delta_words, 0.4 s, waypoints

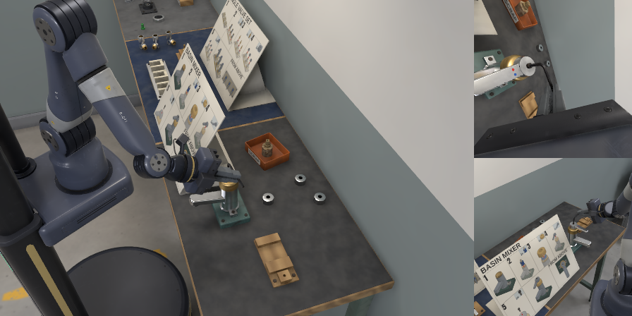R -11 792 761, 82 49 28, 46 -87 18, 4. Base. Camera 1870, 0 69 72, 100 1 0

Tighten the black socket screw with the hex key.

R left 16 down 2 near 1 tipaway 1 cw 10 tipleft 1 close 4 B500500500
